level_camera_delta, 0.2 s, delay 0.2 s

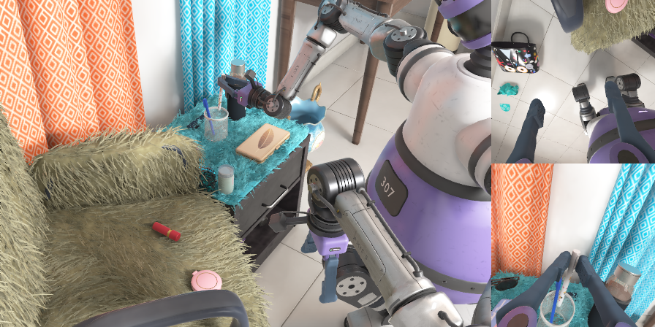R -36 813 1449, -78 -5 62, 62 0 78, 10. L 160 725 612, 0 100 0, -19 0 98, 100. Camera 1054, 2 62 78, 100 -4 0

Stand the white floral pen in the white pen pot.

R499532501500500500490 L500500500
